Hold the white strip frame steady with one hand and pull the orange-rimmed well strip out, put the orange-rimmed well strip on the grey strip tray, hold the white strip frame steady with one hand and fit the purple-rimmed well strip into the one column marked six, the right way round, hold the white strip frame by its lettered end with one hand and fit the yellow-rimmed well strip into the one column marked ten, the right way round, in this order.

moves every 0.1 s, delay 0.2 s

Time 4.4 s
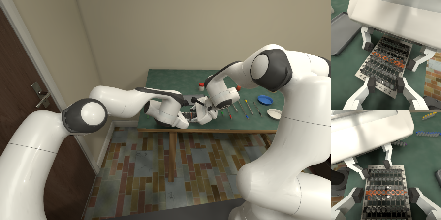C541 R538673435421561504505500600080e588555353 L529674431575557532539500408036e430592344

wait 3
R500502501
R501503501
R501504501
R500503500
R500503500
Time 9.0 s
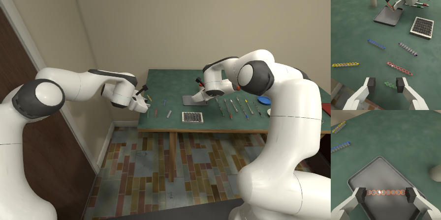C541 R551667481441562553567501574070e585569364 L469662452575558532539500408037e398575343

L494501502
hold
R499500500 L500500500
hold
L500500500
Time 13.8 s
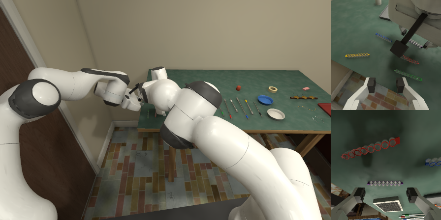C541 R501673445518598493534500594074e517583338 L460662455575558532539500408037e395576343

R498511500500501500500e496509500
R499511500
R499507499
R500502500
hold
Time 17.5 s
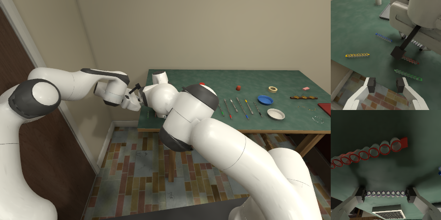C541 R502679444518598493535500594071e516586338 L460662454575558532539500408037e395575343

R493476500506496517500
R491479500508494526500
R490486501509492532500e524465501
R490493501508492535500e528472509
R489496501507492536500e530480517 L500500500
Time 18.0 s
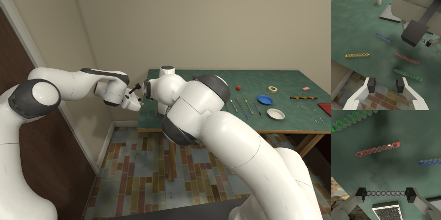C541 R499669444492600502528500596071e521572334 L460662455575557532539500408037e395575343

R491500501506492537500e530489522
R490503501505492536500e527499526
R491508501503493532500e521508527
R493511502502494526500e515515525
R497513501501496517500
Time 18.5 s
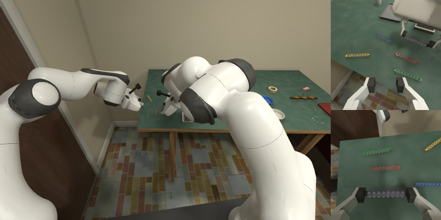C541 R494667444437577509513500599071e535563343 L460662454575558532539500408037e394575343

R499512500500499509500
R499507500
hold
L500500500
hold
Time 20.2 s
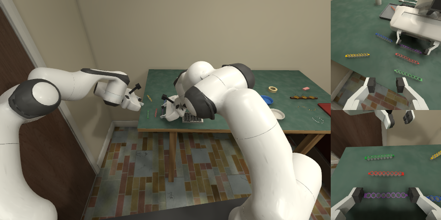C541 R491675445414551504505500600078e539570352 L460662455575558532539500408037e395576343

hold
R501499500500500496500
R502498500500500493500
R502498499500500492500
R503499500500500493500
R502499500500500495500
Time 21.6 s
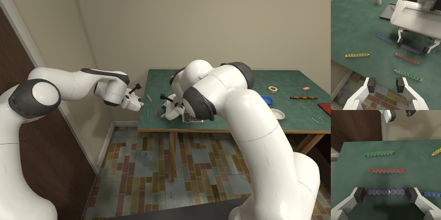C541 R493674444421562504505500600075e538568350 L460662455575558532539500408037e395576343

hold
hold
R500500500500500500483
hold
hold
hold
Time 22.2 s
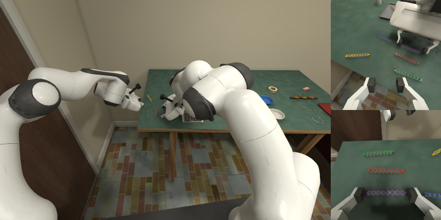C541 R492675445421562504505500600075e537569350 L460662455575558532539500408037e395576343

hold
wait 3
R501496500 L505500498
R503489500 L513500496500501500500
R508480498 L525500492500503499500
R516475496501500500500 L534500488501504499500
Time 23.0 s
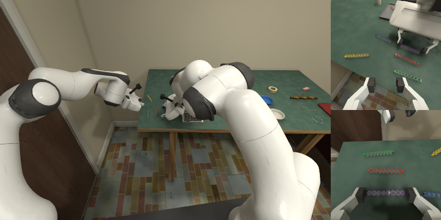C541 R493674445421562504505500600070e538568350 L462662454575557532539500408037e395575343

R531476493e513478489 L545500484501505499500
R544481491501500500500e516478490 L554500482500506499500
R552489489502499500500e519481494 L557501480500507499500
R554496488502499500500e520485497 L556501480501506498500
R554502488502499500500e518490500 L556501481501505498500
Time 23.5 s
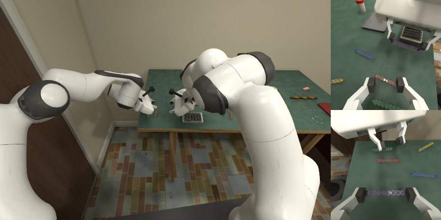C541 R506663442421562506506498600070e544558345 L482662447579556526531500405037e402577344

R552506489 L557503480500505499500
R543511491501500500500 L556505481
R532514493501500500500 L553508482500499500500
R518515495 L545513484500494501500
R508511498 L534516488500489502500
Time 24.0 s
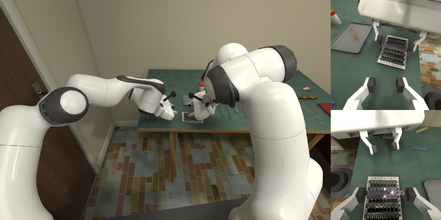C541 R535665435421561509505493600070e553553345 L516664436582554519522500403037e416582345

R502506500 L520515494500488502500
L508512498499490502500
L501507501500494502500
L501502500500498501500
L500500500
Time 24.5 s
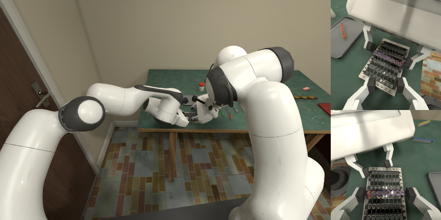C541 R539669435421561508505493600070e554555348 L529671431576557531538500408037e429589344

hold
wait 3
R500503499 L499504499
R500506499500501500500 L499508499
L499509500
R500501500 L500506500
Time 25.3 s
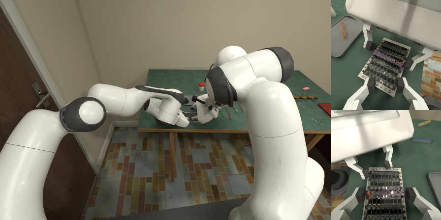C541 R538669435421561508505493600070e554555348 L529671431575558532539500408037e430590344

L500504500
L500504501
L499504501
hold
hold
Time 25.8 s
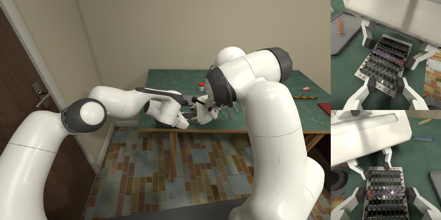C541 R538670434422561509506493600070e554555348 L529674431575557532539500408036e430592344

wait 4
R500502501
R500504501
R500503501
hold
hold
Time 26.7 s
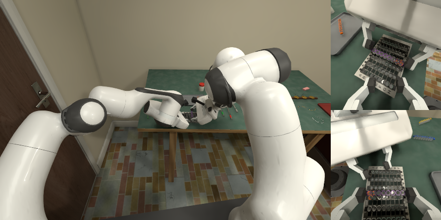C541 R538671435422561509506493600070e553556349 L529674431575557532539500408036e429592344

hold
R500502500
R500504500
R500505500
R500504500
R500505500
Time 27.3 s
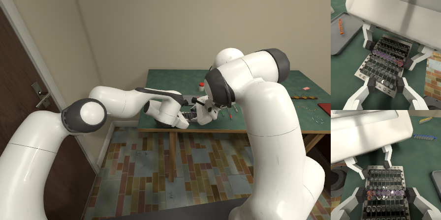C541 R538672435422561509506493600070e553556349 L529674431575557532539500408036e430593344

R500506500
R499507500
R500508500499500499500
R500508500497500499500
R500509500497500500500
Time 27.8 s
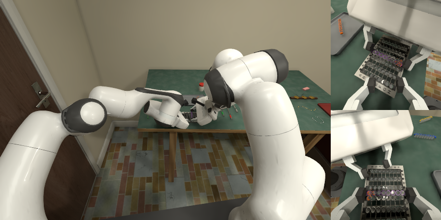C541 R538673435421561509506494600070e553557350 L529674431575557532539500408036e430593344

R500509500497500500500
R500509501496500499500
R500508500
hold
hold
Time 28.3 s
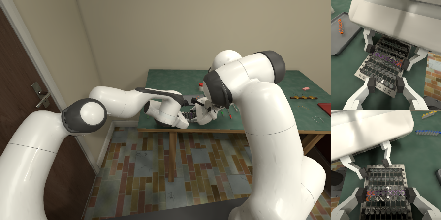C541 R538674435421561505506500600071e553559352 L529674431575557532539500408036e430593344

R500505500
R500503500500500499510
R500503500500500500504
hold
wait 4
R500503499500500499500
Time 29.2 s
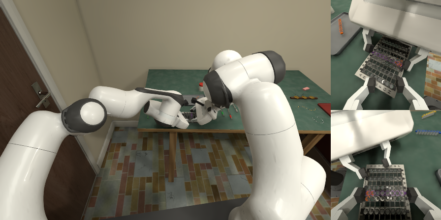C541 R538674436421561505506500600074e553559352 L529674431575557532539500408037e430593344

hold
hold
R500496500e497498497 L497497499
R498489501500501500500 L492490500
R491480506500503500500 L479484502
R484476512500506500460 L467483502
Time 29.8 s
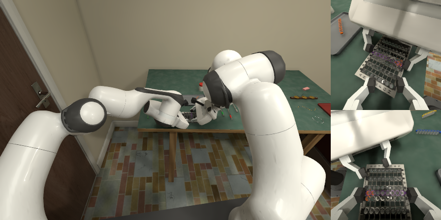C541 R538674435422562505506500600074e552559351 L529674431575557532539500408037e429592344

R471476521500510500460 L452486503
R462480528500513499460 L443488503
R456486532500515499500 L438491504
R455490534501516500500e478511497 L438493503
R454495534501517500464 L439495503
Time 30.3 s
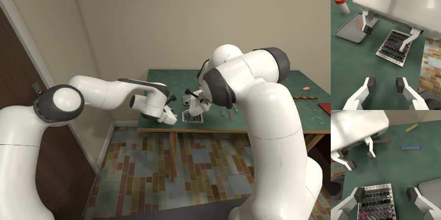C541 R527662444423562516521501598074e550555346 L508666432575557533540500408037e412580345

R453498534501517499500 L437496504
R454500535501517499500 L438497504e465484488
R454502535501517500500 L438497503
R454504534501517500500 L437498503
R454506533501517500500 L440498503
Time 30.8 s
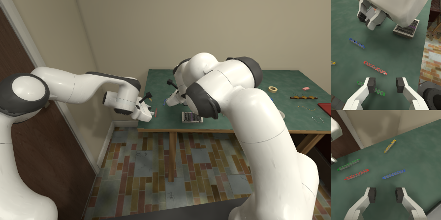C541 R504659461431563536547501588034e538564346 L478663434575557533540501408037e391570340

R455509534501517500500 L446499503
R458513532501516500500 L456500503
R466518526502513500500 L470499502
R475520518503509500500 L482500501
R486518510 L493500500
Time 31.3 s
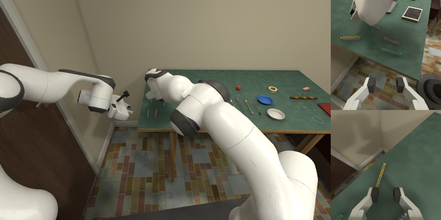C541 R477663482448564556574501567026e526590352 L444662436575557532539500408037e379564333

R494514505502502501500 L498500500
R499507503
R499504500
L500500500
hold
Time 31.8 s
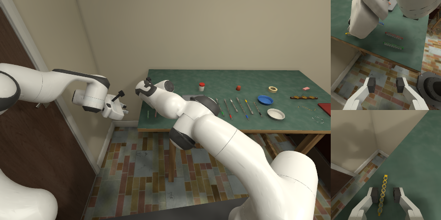C541 R470671487453563562580500560026e525608355 L439662436575558532539500408037e377564331

hold
hold
hold
R498504499
R497508498
R497511499
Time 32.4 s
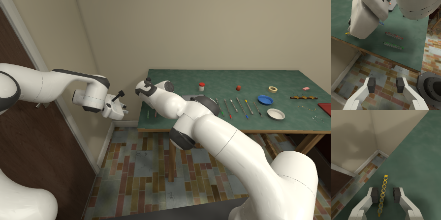C541 R470671487453563562580500560026e525608355 L439662436575558532539500408037e378564331

R499510500
R500508500
R500504500
R500503500
hold
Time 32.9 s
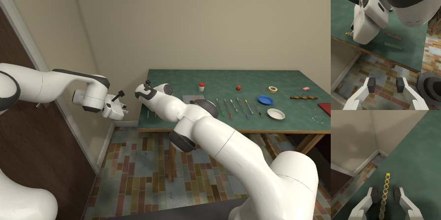C541 R469675486453563562580500560026e526612355 L439662436575558532539500408037e377564331

R500501500
R500500500500500500493
hold
hold
hold
hold
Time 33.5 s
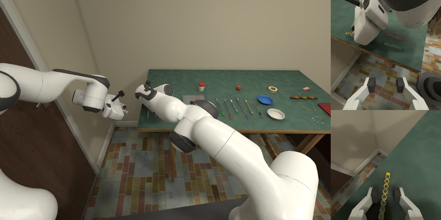C541 R469676486453563562580500560026e526613355 L439662436575558532539500408037e377564331

R499500500500500500493
hold
R500500500500500500496
hold
R500500500500500500497
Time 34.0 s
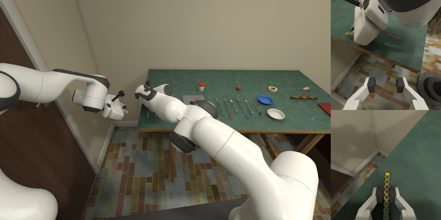C541 R468676486453563562580500560008e526613355 L439662436575558532539500408037e377564331

hold
hold
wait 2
R500495500
R501488499500499500500e495488496
R504476497499497499500
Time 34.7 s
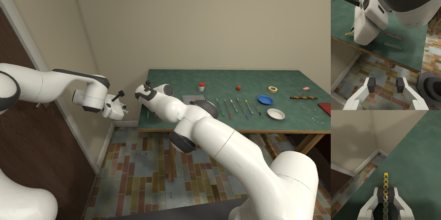C541 R468676486453563562580500560008e526613355 L439662436575558532539500408037e377564331

R509469495498494498500
R521464489496486496500
R533468481493478493500
R543475476492473491500 L500500500
R547487472491469489500e520457496
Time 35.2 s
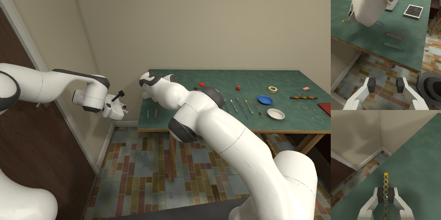C541 R475662482447567552569499572008e525595353 L439662436575558532539500408037e378564331

R550495470492467488500e520469499
R551498469494466488500e520477501
R552500470496466490500e519482503 L500500500
R552501470498466492500
R552501470498466495500
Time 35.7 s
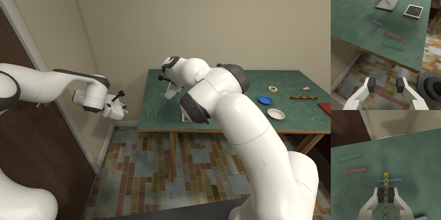C541 R501656467443582510515498599008e535572351 L439662436575558532539500408037e378564332

R553501470498467498500
R554501470498467501500
R553500470496466504500
R554500470494466506500e520506514
R554501470492466507500
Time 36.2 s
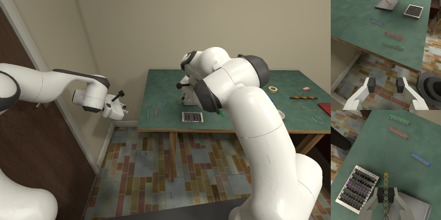C541 R529656451451584475453498588008e546565353 L439662436575558532539500408037e378564332

R553504471489467507500
R553509473488468506500
R549519474488470505500
R542527477489473504500
R530533484491481502500
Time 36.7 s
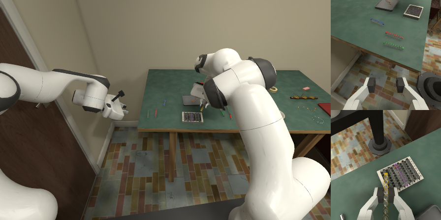C541 R555658436466573440413499548008e557570361 L439662436575558532539500408037e377564331

R518533491494490500500e499526511
R507525496497495499500
R502517498
R501507500
L500500500
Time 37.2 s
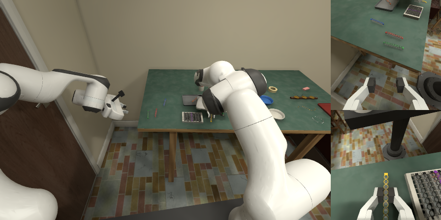C541 R569674429485563424402500519008e558583368 L439662436575558532539500408037e378564331

hold
R500500499
hold
hold
R500502500
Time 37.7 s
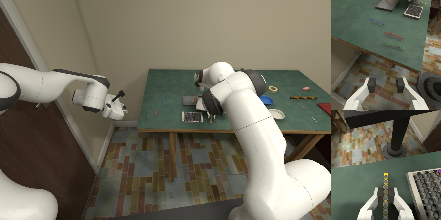C541 R569675429485563424402500520008e558584369 L439662436575558532539500408037e378564332

R500504500
hold
R500502500500500500518
hold
hold
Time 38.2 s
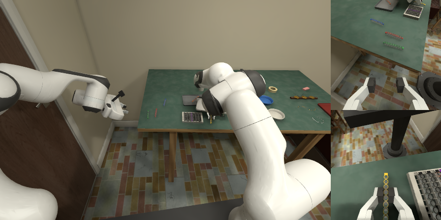C541 R569676429485563424402500519008e558585369 L439662436575558532539500408037e378564332

hold
hold
hold
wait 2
R500494500500501500500 L506500500500501500500
R500488500500503500540 L513500500501502499493
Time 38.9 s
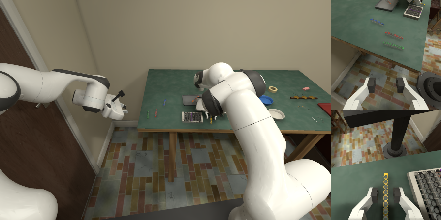C541 R569676429485563424402500519026e558585369 L439662436575558532539500408037e378564332

R500482501500511500540 L526500500501504499500
R499480500500521500540 L536500500500505499500
R500482501500529501540 L550500499500507498500
R499487501500534501540e509477491 L556500499501508497500
R500493503500537501522e506476489 L560501500501509497493
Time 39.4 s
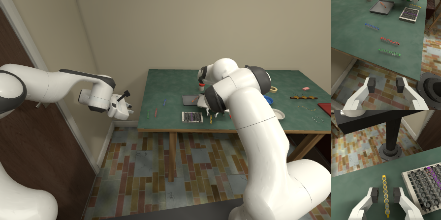C541 R569669429472563428407501536032e561579367 L450662436578556528534500406037e381566334

R499496502500538501500 L561500499501509497500
R500498503500538501500 L561500499501509497493
R500500502500538501500 L561501500501508497500
R501502502500538500500 L561501500501508498494
R501504502500536500500e495477480 L561502499501509498500
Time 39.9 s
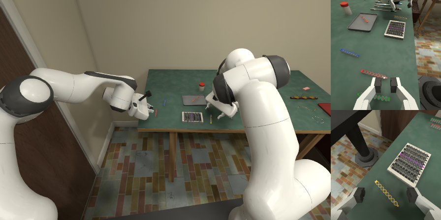C541 R568665430432562462451500587075e564565360 L483662436584552514517499401016e394575342

R500506502501531500500e494483483 L560505499501508499497
R500508501501526500500e495488487 L557509500501507501500
R501510500500517500500e497494493 L551512499501507503497
R500510500500509499500 L539514500500505504500
R500506501 L523515501500502505500
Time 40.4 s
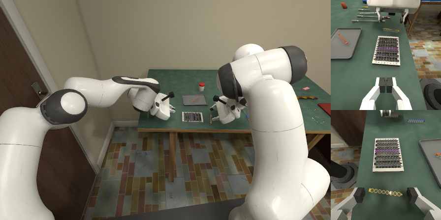C541 R568667431421561506508500600075e563555351 L512664436586550501502499400002e415588347

L511512500501501505500
R500500500500500500500 L503507502
hold
hold
hold
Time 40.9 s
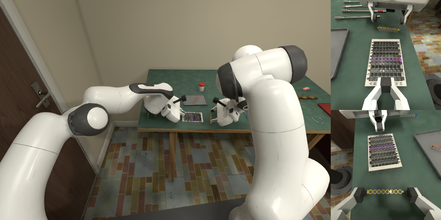C541 R568671431423562516521500598075e562554351 L527671436582558495494499400000e428598346

hold
hold
L500499500
hold
R499500501
hold
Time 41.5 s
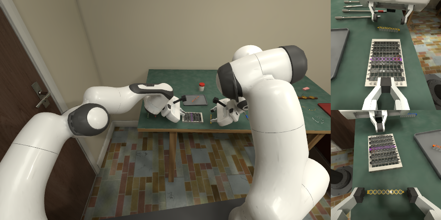C541 R568671431423562516521500598075e562554351 L528671436582557495494500400000e427598346

hold
hold
R500503500
R500506500
R500508500
R500507499
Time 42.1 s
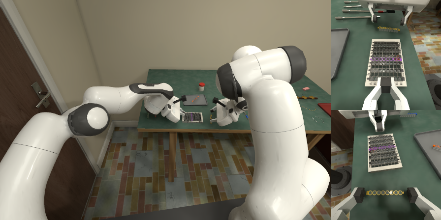C541 R568671432423562516521500598075e562555351 L528671436582557495494500400000e427598346

R500504499
R500501500
hold
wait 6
R500502500
R500504500
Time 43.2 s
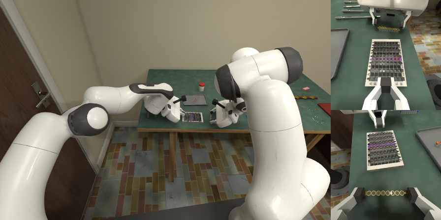C541 R568674431423562516521500598075e562556353 L528671436582557495494500400000e427598346

hold
hold
R500500500500500500483
hold
hold
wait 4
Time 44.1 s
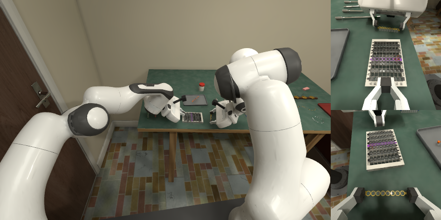C541 R568675431423562516521500598075e562557353 L528671436582557495494500400000e427598346

hold
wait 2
R500496500
R499490500
R494481501501499500500
R486475502501497500500
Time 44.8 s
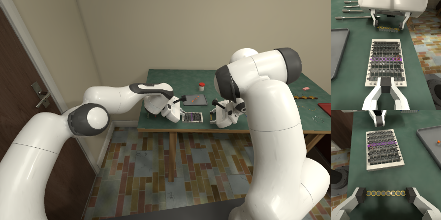C541 R568674431423562516521500598070e562557353 L528671436582557495494500400000e427598346

R472479504502493499500
R462489506504491499500e487497492
R461501506504492499500
R469508504503494500500 L499500500
R482511502502496500500
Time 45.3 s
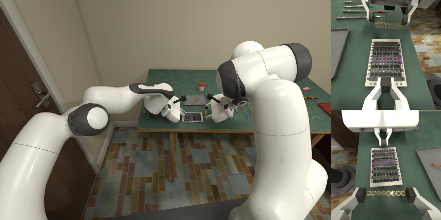C541 R559665433422562513514497599070e560552347 L528671436582557495494500400000e427598346

R492510501
L501500500
hold
hold
hold
